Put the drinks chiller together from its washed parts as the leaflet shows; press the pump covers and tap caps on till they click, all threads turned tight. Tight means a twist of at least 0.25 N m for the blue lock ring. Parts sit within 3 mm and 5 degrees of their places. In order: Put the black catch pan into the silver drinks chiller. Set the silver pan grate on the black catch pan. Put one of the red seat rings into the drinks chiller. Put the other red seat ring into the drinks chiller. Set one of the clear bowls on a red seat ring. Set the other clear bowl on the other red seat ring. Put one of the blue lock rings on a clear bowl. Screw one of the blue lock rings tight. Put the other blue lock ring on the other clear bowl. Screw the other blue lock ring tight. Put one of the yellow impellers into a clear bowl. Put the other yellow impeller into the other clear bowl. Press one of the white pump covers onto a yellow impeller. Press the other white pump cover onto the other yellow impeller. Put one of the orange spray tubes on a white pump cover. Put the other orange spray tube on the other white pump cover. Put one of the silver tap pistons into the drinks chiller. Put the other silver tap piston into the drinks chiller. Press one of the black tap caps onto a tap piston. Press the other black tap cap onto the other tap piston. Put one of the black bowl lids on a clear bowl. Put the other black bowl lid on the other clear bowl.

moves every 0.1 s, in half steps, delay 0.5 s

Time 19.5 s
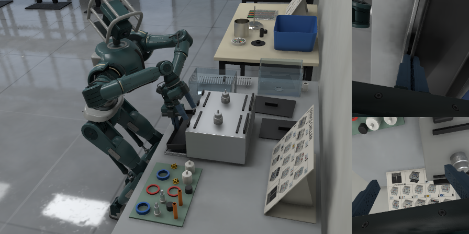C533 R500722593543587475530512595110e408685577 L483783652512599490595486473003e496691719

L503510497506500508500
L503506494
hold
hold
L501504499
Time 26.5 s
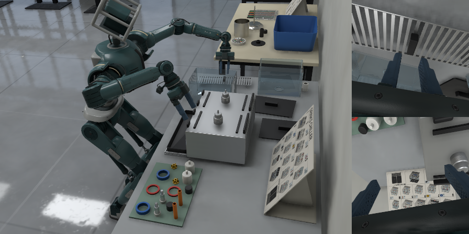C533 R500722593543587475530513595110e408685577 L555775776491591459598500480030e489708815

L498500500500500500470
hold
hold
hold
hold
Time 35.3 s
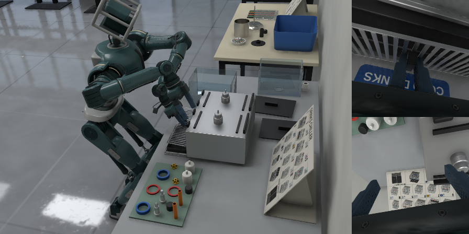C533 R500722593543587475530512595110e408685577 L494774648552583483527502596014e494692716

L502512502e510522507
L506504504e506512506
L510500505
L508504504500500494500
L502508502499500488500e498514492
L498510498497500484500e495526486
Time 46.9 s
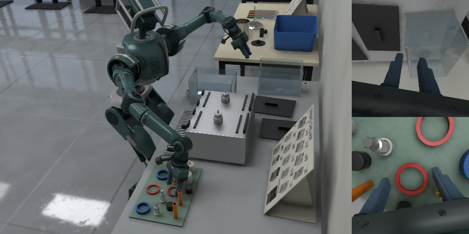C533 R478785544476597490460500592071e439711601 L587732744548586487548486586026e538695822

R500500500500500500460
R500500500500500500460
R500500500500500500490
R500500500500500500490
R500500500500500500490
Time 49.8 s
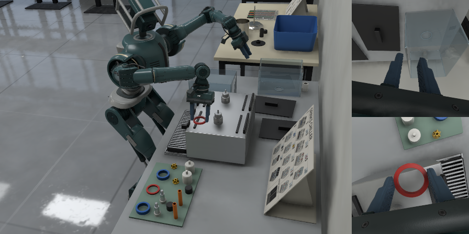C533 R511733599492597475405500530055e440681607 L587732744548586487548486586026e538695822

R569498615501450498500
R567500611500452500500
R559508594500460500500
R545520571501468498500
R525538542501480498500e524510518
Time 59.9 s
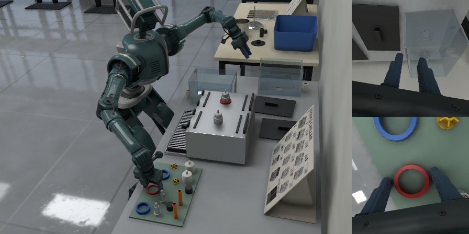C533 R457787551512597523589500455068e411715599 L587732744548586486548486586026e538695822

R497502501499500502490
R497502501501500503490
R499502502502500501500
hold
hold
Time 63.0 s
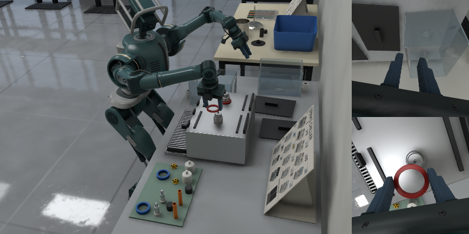C533 R528728612511597523589501455056e448690607 L587732744548586487548486586026e538695822

hold
R500500500
R500504500
R500510500
R500512500
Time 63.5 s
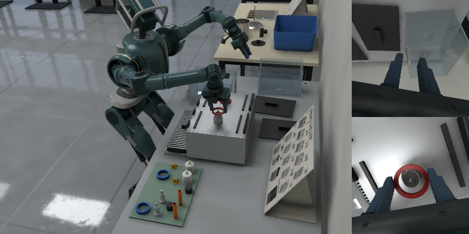C533 R532735616512597523589500455056e451692607 L587732744548586487548486586026e538695822

R500512500
R500512500
R500512500
R500512500
R500512500
R500512500
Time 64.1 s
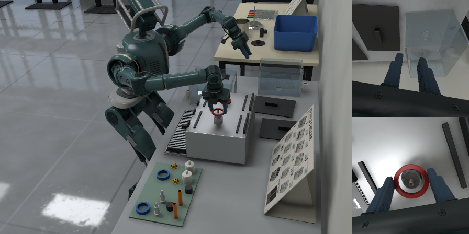C533 R532736616512597523589500455056e451693607 L587732744548586487548486586026e538695822

R500512500
R500510500
R500510500
R500512500
R500512500
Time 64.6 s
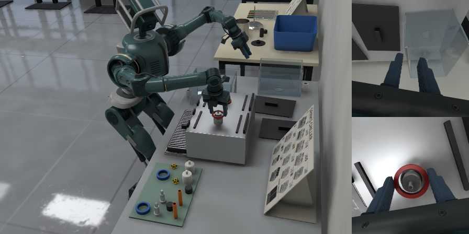C533 R532740616512597523589500455056e451694607 L587732744548586487548486586026e538695822

R500512500
R500512500
R498512499
R500512500
R500510500
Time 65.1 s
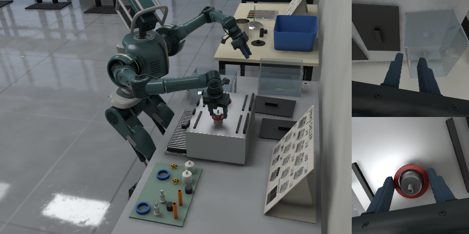C533 R532743616512597523589500455056e451695606 L587732744548586487548486586026e538695822

R500510500
R500512500
R500512500
R500512500
R500512500
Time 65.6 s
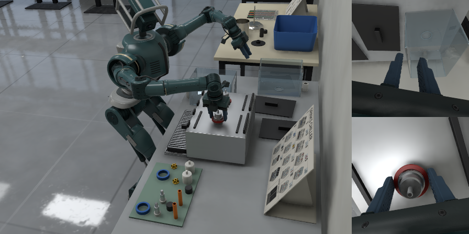C533 R532746616512597523589500455056e450697606 L587732744548586487548486586026e538695822

R500512500
R500514500
R500500500
hold
hold
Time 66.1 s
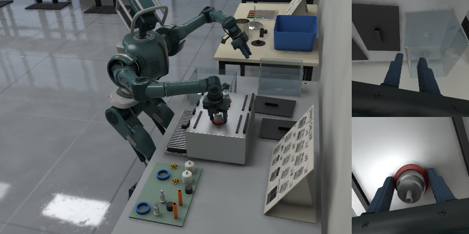C533 R532749616512597523589500455056e450698606 L587732744548586487548486586026e538695822

hold
hold
hold
R500500500500500500512
hold
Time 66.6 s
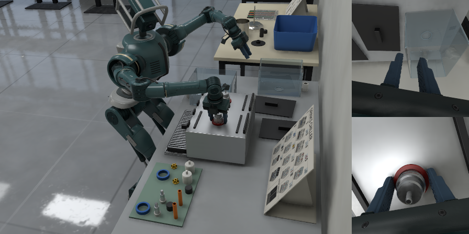C533 R532749616512597523589500455056e450698606 L587732744548586487548486586026e538695822

hold
hold
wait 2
E504500
E524500
E555500
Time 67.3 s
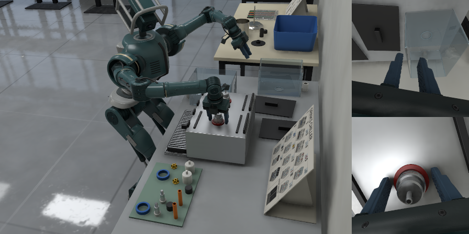C533 R532749616512597523589500455068e450698606 L587732744548586487548486586026e538695822

E586500
E604500
E600500
E576500
hold
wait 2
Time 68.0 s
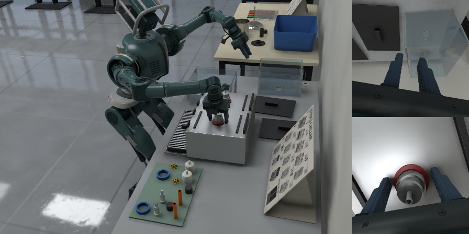C533 R532749616512597523589500455068e450698606 L587732744548586487548486586026e538695822

hold
hold
hold
hold
R500476500
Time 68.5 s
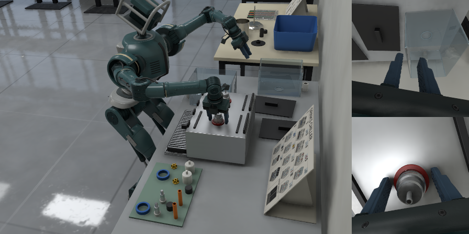C533 R532749616512597523589500455068e450698606 L587732744548586487548486586026e538695822

R501450502
R501424506500502500500
R501416515500506500497
R500430533500516500500
R500456555500524500496
R500482582500536500500
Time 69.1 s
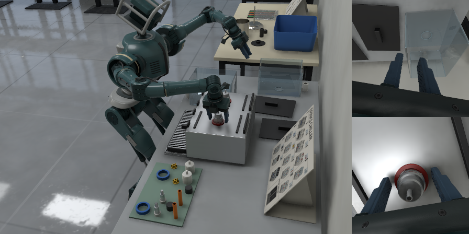C533 R532746616512597523589500455068e450698606 L587732744548586487548486586026e538695822

R499496605500544500495e494474505
R498506616502550499500e501470511
R498508621502552499496
R498508621502552499500
R498508621502552499495
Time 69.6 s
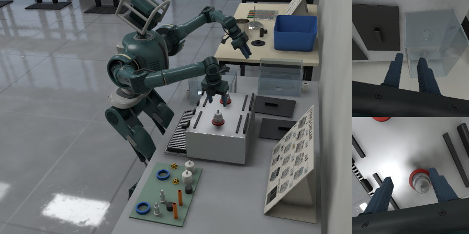C533 R532730625515597521582500443061e450690608 L587732744548586487548486586026e538695822

R498512621502554499500
R497514619500554500496e553452559
R497516619502552499500e557450572
R496518622502552499495
R495520620502554499500
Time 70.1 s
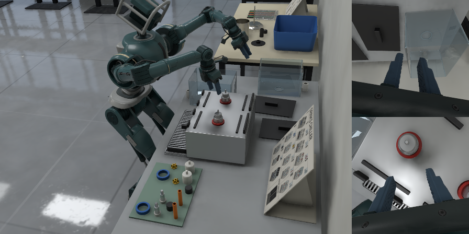C533 R531731653522597513553500415052e452682611 L587732744548586487548486586026e538695822

R497520614502552499497
R497522606502546499500
R496528588502538499500
R497536559500528500500
R499540534500516500500
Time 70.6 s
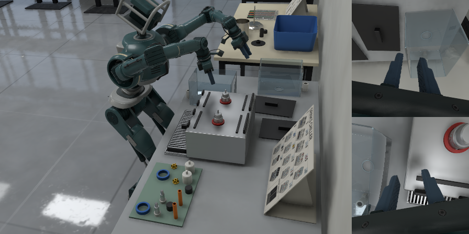C533 R530736688526597500503500400038e466670628 L587732744548586487548486586026e538695822

R500528513
R500510504502502499500
hold
hold
R493524499500498500496
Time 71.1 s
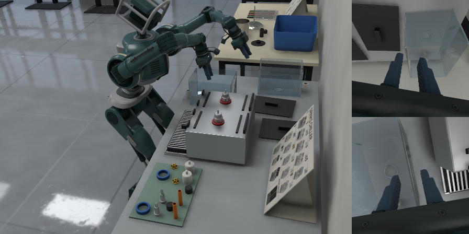C533 R529743710524597491468499405035e479666652 L587732744548586487548486586026e538695822

R487550500500496500488
R489572501e516520510
R496578500500498500496e521524516
R500566500
R498548501
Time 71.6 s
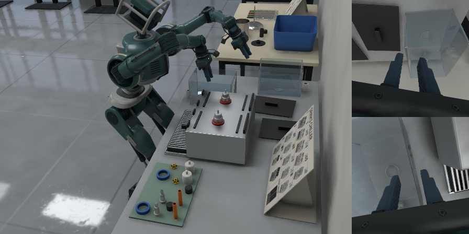C533 R529746711525597492467500406035e481667654 L587732744548586487548486586026e538695822

R500524500
hold
R500500500
R500500500500500500480
hold
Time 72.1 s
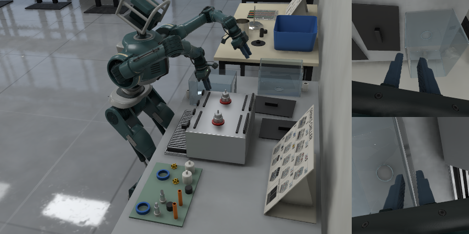C533 R528764711525597492469500405020e485673657 L587732744548586487548486586026e538695822

hold
hold
hold
hold
R501472497
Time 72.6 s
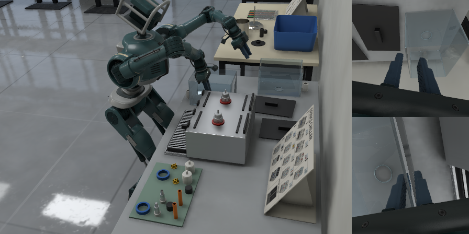C533 R527766711525597492469500405011e486674657 L587732744548586487548486586026e538695822

R501442493
R503410483
R500394471
R500388462
R500392458
R503394454
